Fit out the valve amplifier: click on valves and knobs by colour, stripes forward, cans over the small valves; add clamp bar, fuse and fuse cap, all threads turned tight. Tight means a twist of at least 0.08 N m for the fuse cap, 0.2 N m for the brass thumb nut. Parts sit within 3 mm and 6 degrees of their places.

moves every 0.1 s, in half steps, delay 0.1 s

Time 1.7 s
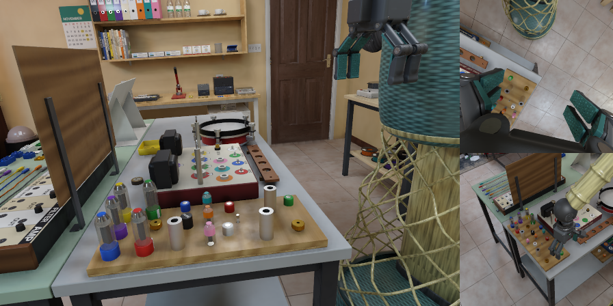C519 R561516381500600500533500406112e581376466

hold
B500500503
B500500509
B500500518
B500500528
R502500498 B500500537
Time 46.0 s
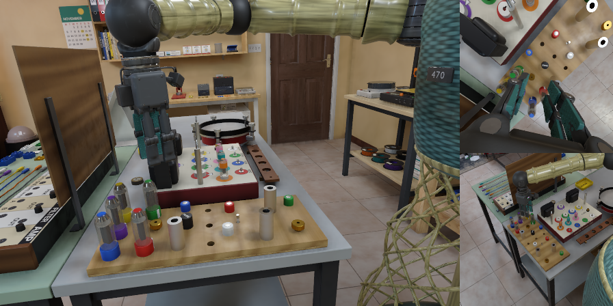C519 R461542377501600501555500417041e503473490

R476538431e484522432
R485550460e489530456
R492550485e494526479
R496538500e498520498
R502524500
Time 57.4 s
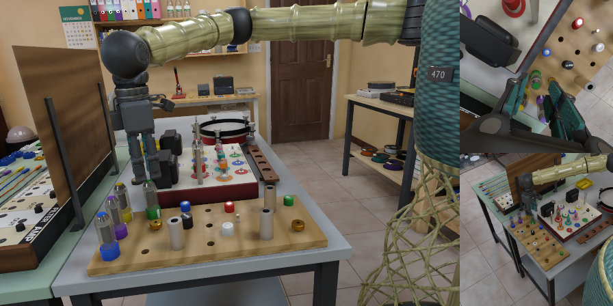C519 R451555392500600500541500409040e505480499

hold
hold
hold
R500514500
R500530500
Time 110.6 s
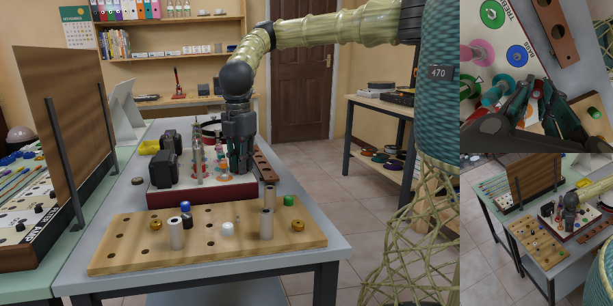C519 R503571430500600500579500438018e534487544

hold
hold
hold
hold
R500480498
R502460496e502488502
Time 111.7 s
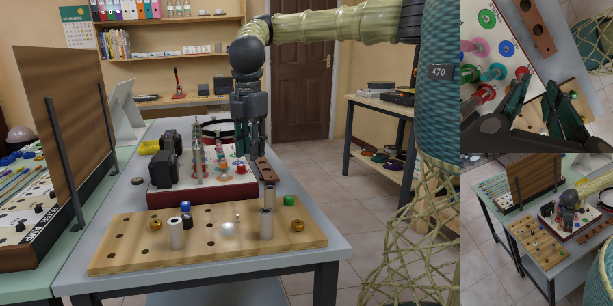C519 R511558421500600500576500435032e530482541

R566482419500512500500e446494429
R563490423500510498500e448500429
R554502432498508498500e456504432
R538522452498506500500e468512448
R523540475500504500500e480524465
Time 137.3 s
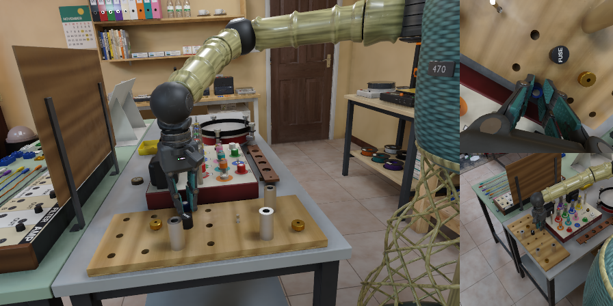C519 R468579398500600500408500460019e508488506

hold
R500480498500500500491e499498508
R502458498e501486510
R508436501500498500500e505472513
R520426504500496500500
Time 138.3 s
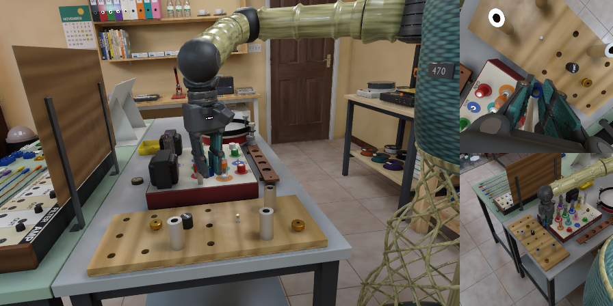C519 R486559403499600500413499451019e514478517

R579478564500482498500e548488572
R559478579500482498500e557490577
R539478593500482498500e568492587
R521484599502482498500e574498587
R504488601502484498500e575500579
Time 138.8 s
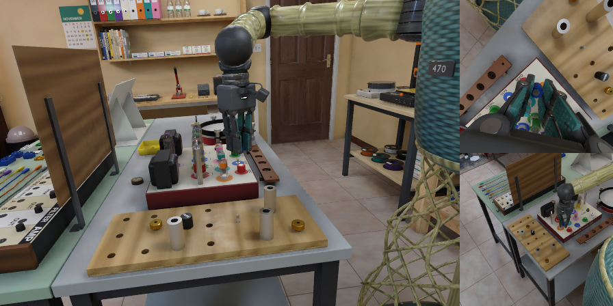C519 R502553424499600499422499437019e528475538

R496502598502486498500e572508569
R489516589500488498500e566510558
R491538561500492500500e542518535
R494550534502496500500e516522514
R498548514502498500500
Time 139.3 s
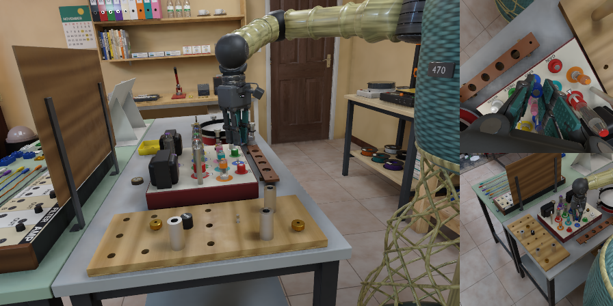C519 R501558446500600499430500429018e546478555

R500536502
R500520498
R500510498
R500504498
R502502500
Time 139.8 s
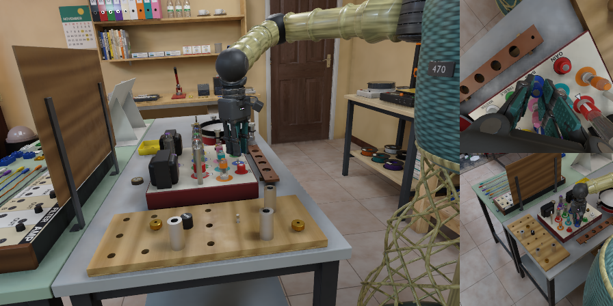C519 R501565447500600500430500429018e546481555

hold
R500500498
hold
R500500498
hold
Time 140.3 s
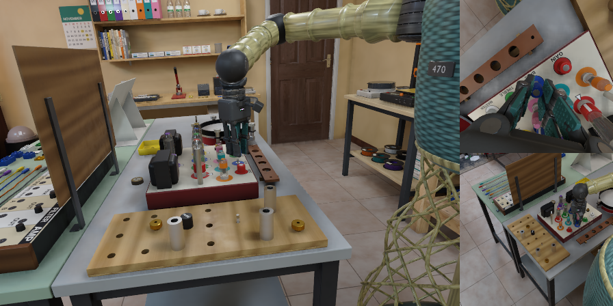C519 R501565447500600500430500429018e546481555

hold
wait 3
R500506500
R500514500
R500514500
R500510500
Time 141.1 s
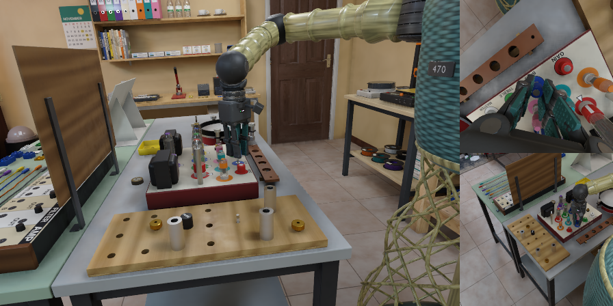C519 R501567447500600500430500429018e546481555

R500514500
R500522498
R500524498
R500522500e498516500
R500524500
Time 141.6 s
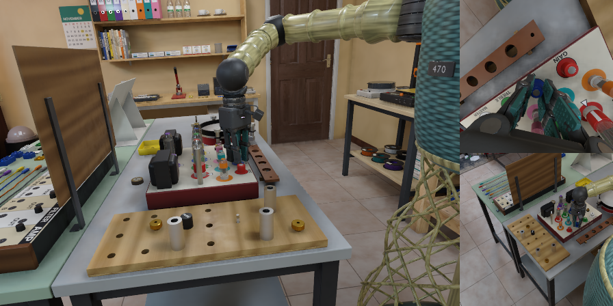C519 R501571447500600500430500429019e545482555

R500528500
R500530500
hold
hold
hold
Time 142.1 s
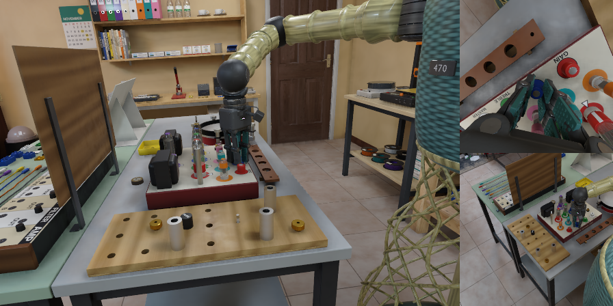C519 R501571447500600500430500429018e545484555

R500514500
R500506498
R500500498
R500496498
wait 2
R500496498500500500513
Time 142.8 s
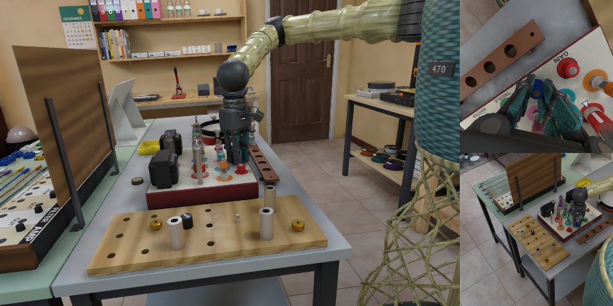C519 R501571447500600500430500429018e545483555

R500498498
hold
hold
hold
hold
hold
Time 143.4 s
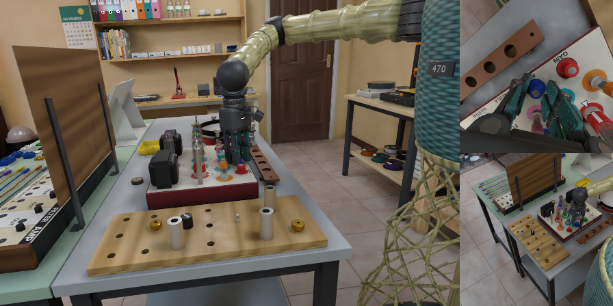C519 R501571447500600500430500429032e545483555

R500482498
R502460496500498500500
R506438487500494500500e500482498
R510424469500490500500
R517430444500484500500
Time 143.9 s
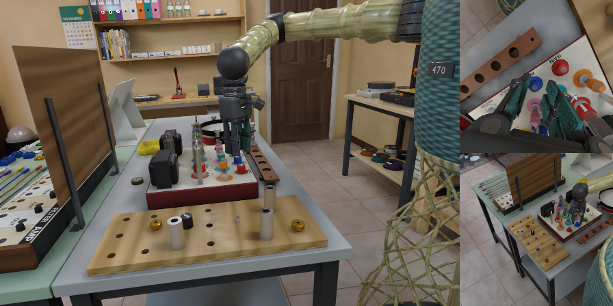C519 R502561445500600500432500427032e546480555

R521444422500476498504e447472452
R527466407500470498500e436482442
R530482403500470500505e432488432
R530488403500468500500e431486421
R530488401500468500500e431488415
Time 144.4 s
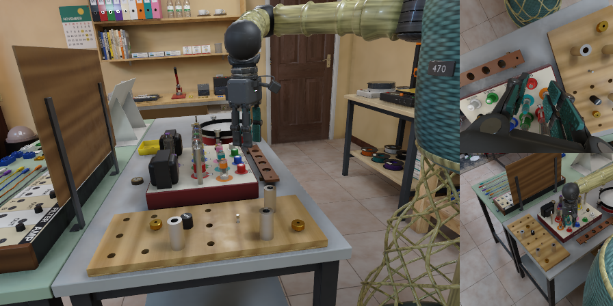C519 R508550423500600500452500412039e532474542

R530492399498468500500e436492414
R530496403498470500500e441498417
R526512412500472500500e446504415
R523530426500476500500e455514424
R516546452498484500500e471524452
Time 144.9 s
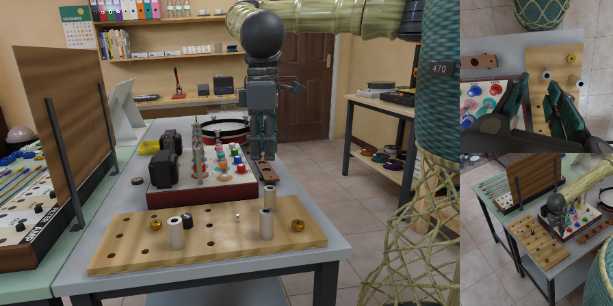C519 R516551397500600501479501402039e515472518

R509554475498492500500e483528472
R503546492e493530491
R502534500
R500520502
R500510500500500500500
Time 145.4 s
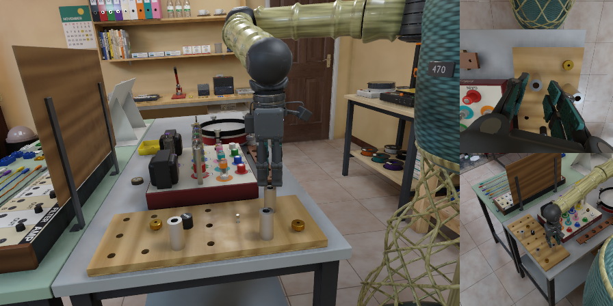C519 R518562392500600500484500401039e510479510

hold
R500502500
hold
hold
hold
R500520498
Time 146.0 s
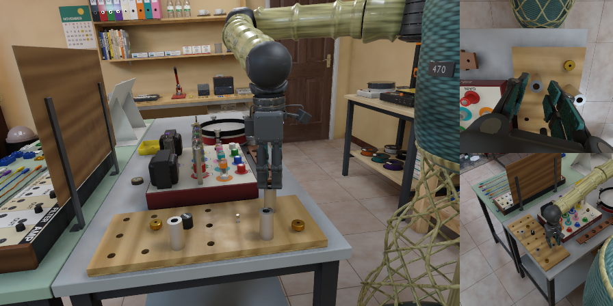C519 R518563393500600500484500401039e510479510

R500538500
R500544500
R500536500e498526498
R502524500e498520500
R502512500e500510500
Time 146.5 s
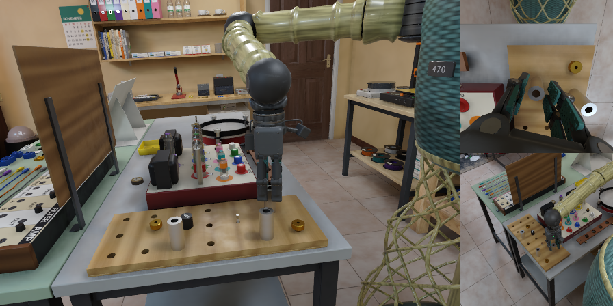C519 R518572392500600500484500401039e509484509

R500504500e498502500
R500502500500500500478e500502498
Re498502502
hold
hold
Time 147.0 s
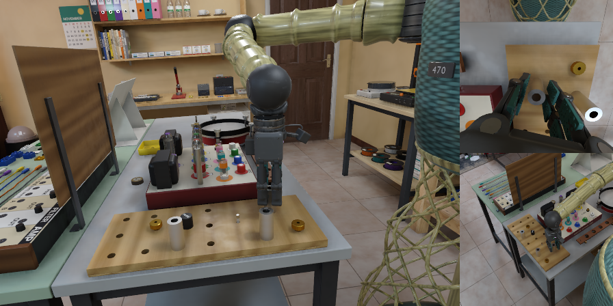C519 R518574393500600500484500401027e509485509

hold
hold
R500480500
R498460504500500500490
R490440517e513466526
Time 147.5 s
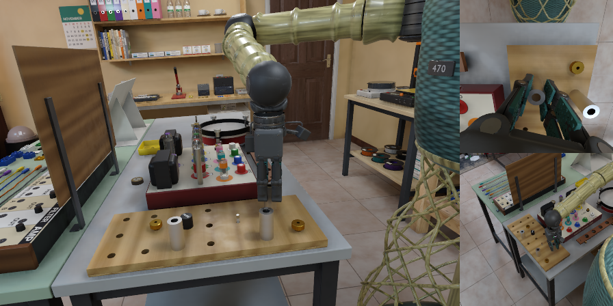C519 R518571393500600500484500401024e509484509

R482430536e525464545
R471436557e537466565
R463446574e547470578
R460458584e553478579
R458464586500498500500e557482579
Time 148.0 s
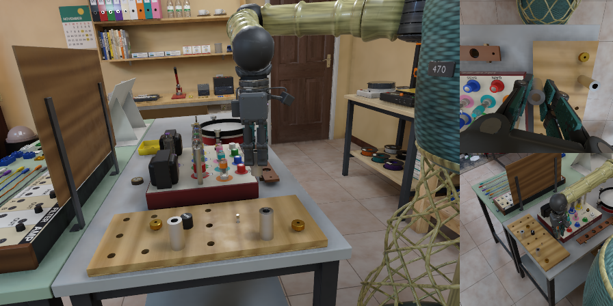C519 R510554407500600500484500401024e518475523

R460470586e558490573
R458468586e557490565
R458466586e557488561
R458466586e556490555
R460468584e553496548
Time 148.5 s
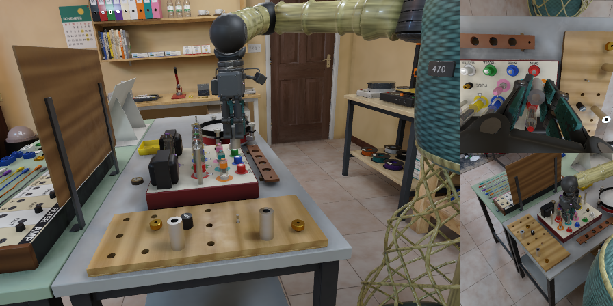C519 R499545431500600499485499401024e534472543

R460470584e551496544
R463478576502498500500e544500537
R468490565e535504528
R479516544e522508519
R487536525e509516509
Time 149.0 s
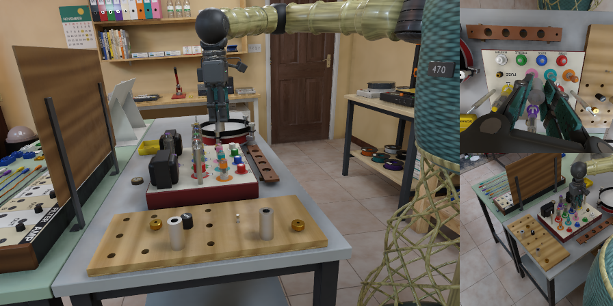C519 R489540451500600500486500401024e547471555

R495540509
R498532502
R500518498
R500508498
R500504498
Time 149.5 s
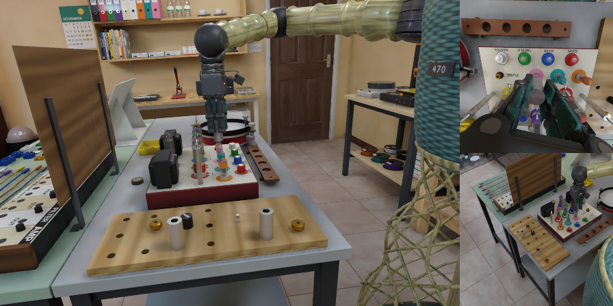C519 R487549453500600500486500401024e548474556

hold
R500500500
R500500500
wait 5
R502504498
R502510498
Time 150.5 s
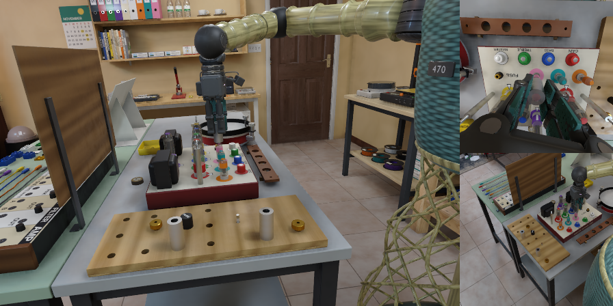C519 R487549453500600500486500401024e548475556

R500512500
R500512500
R502518498
R502528498
R500532498e496514498
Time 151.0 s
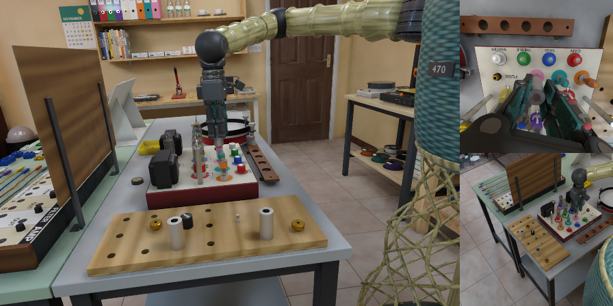C519 R487553453500600500486500401024e548476556

R500532500e496518498
R500532500e496518498
R500530498
R502526498
R500516500
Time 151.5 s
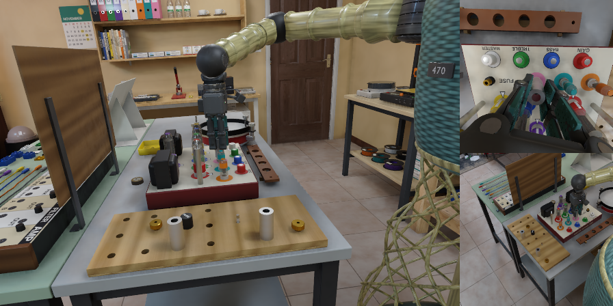C519 R487562453500600500486500401024e546480555

R500508500
R502502498
hold
hold
R500502498
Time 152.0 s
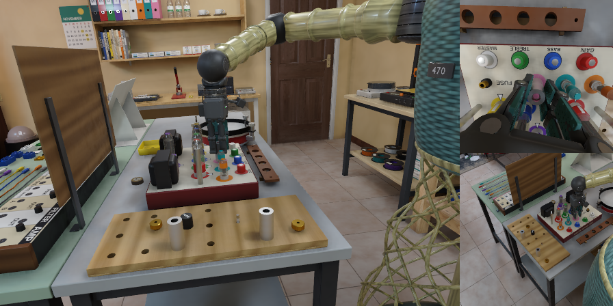C519 R487565453500600500486500401024e546480555

R500506498
R500512500
R500522500
R500528500
R500530498
R502532500
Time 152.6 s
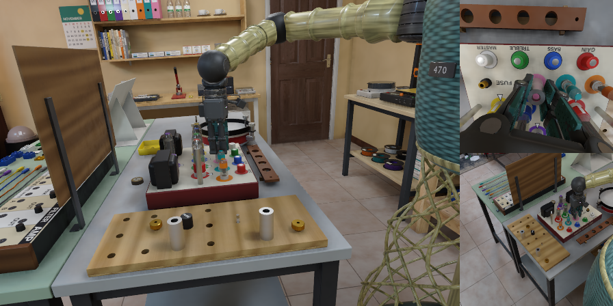C519 R487565453499600500486500401024e546480555

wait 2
R500518498
R500506498
R500500498
R500498498
R500496498
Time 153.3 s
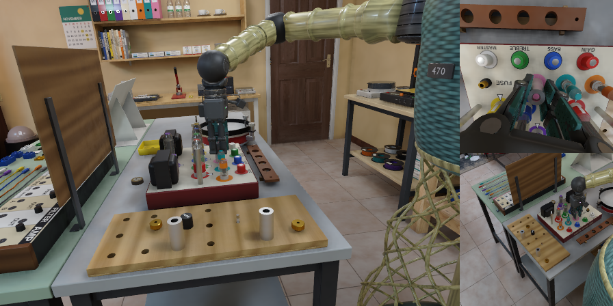C519 R487565453500600500486500401024e546480555

hold
hold
R500498498500500500512
hold
hold
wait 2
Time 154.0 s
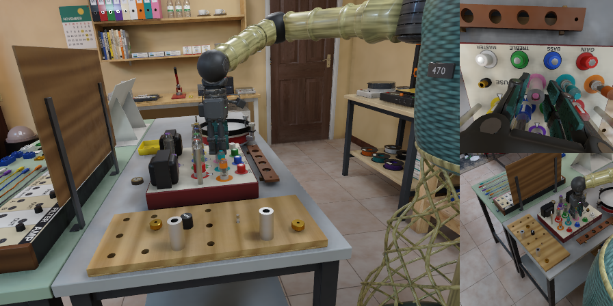C519 R487565453499600500486500401036e546479555

hold
hold
R502480498e502500500
R502456498e507492505
R503440488e500482498
R507438473e491478493
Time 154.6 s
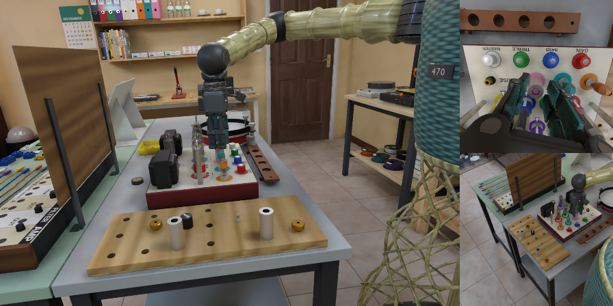C519 R488559453500600500486500401036e547479556

R515454441e471480476
R524478414e449484456
R530494399500498498500e438490444
R531498395500498498503e432492432
R533500393e432494428
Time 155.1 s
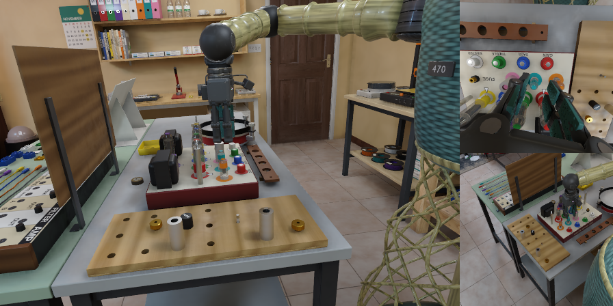C519 R493550433500600500486500401036e537474547

R531500393e434494424
R531500393e437498422
R531502395498498502500e441498419
R531502395e444496413
R531500395e445498403
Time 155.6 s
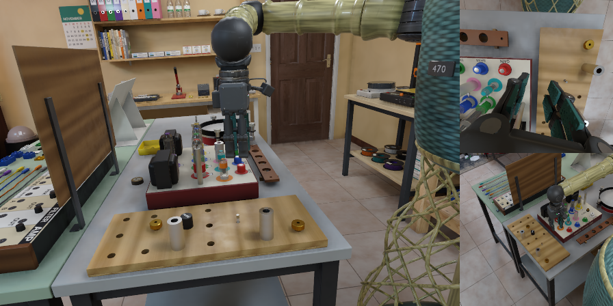C519 R502551405500600500487500401039e519472525

R531500393e447502399
R531502395500498500500e453500402
R530506401e459504401
R529514409e466508411
R522532432e476520433
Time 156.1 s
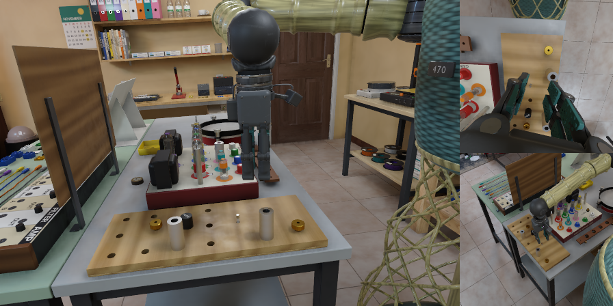C519 R511552376500600501488501401039e505472497

R511548461e485530456
R506546485e492528481
R502536498e498524498
R500524500e500514502
R500512500
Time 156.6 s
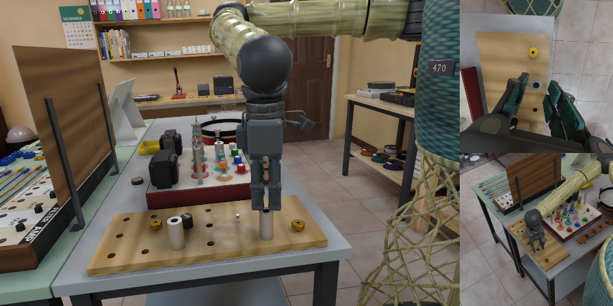C519 R513563369500600501488501401039e501478486

hold
R502504500
hold
hold
hold
hold
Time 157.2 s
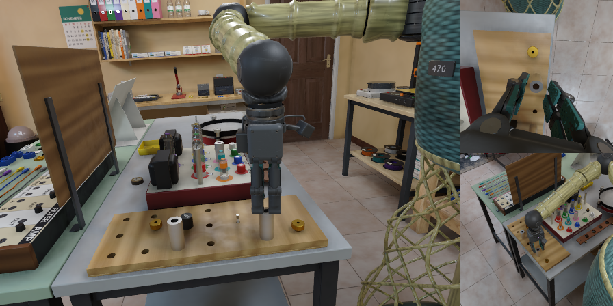C519 R513563369500600500488500401039e501479486

R500500500
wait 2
R500520500
R500538502
R500542502
R500534500e498528500
R502524498
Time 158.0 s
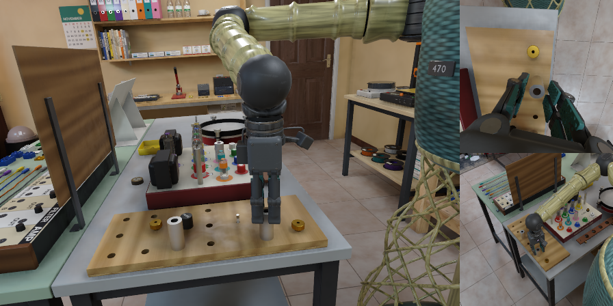C519 R513570369500600500488500401039e501482485

R502514498
hold
R500502500
R500500500500500500477
hold
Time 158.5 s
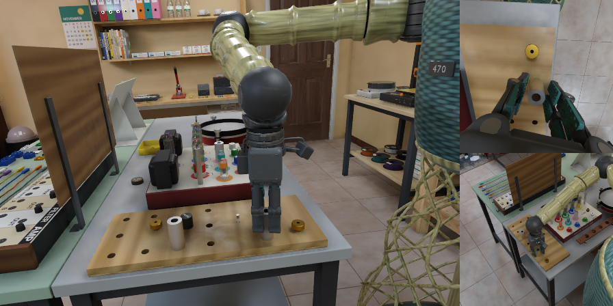C519 R513574369500600500488500401039e501485485

hold
hold
hold
hold
R500478502500500500490
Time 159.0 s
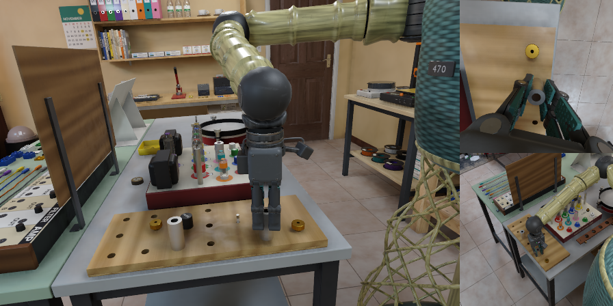C519 R513574369500600500488500401024e501485485

R497454506e505474513
R489434525e510462533
R480426548e518458556
R469430573e528458584
R465452589e537472595
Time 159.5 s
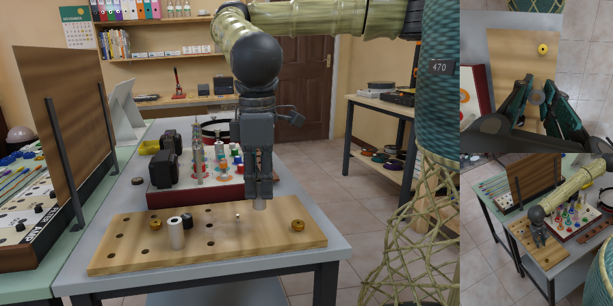C519 R510558376500600500488500401024e503477492

R460458596e543480598
R460460596e546480592
R462464596e550484592
R462466596e552486587
R463466594500498500500e553486579
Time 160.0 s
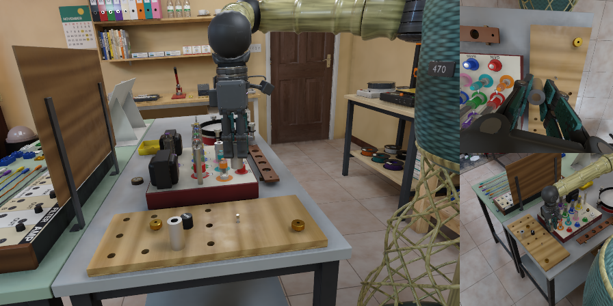C519 R499548403500600500488500401024e515471518

R466470587e550488568
R472488567e537498547
R480510548e525508531
R489526525e509516511
R497530506
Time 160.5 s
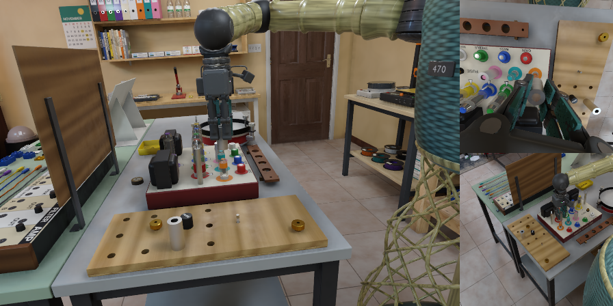C519 R491545421500600499489499401023e527470535

R500522498
R500510498
R500504498
hold
hold
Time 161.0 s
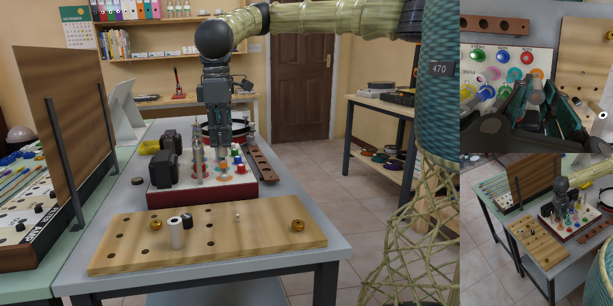C519 R491549422500600500489499401023e527472536

hold
R502500500
hold
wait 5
R500506498
R500510498
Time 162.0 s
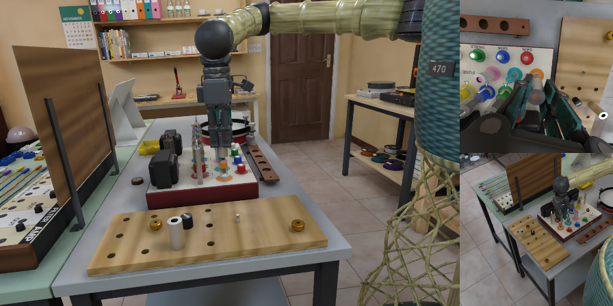C519 R491549422500600500489499401023e527472536

R500510500
R500510500
R500520500
R500528498
R500532498e496520498
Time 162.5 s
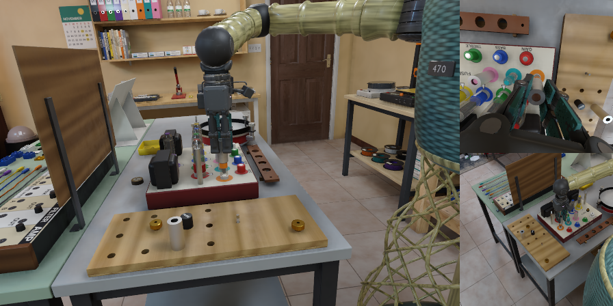C519 R491554422500600500489500401023e526474535

R502532500e496522496
R502534500e496518496
R500530500e496512496
R500524500e498514498
R502518500
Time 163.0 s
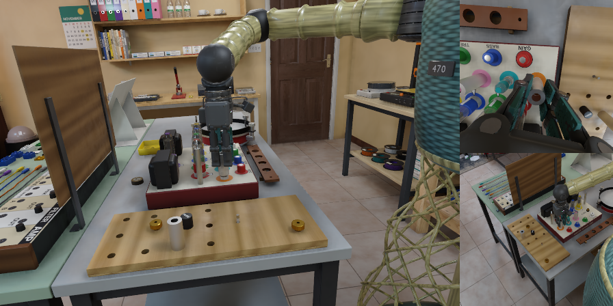C519 R491563422500600500489500401023e525478534

R502508500
hold
R500500500
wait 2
R500502500
R500506500502500500500
R500514500
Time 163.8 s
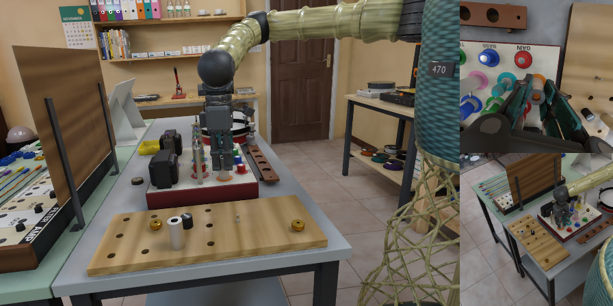C519 R491565422500600499489499401023e525480535

R500522500
R500528500
R500532500
R500532502
hold
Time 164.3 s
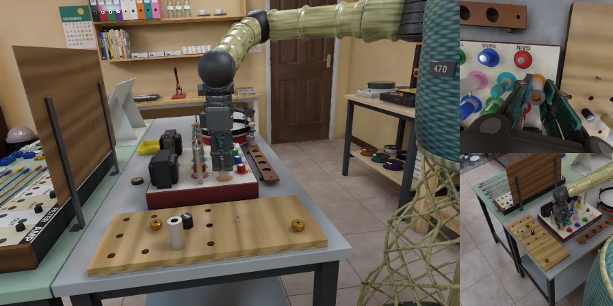C519 R491565421499600500489500401023e525479534

hold
R500520500
R500508500
R500502500
R500498500
R500496500
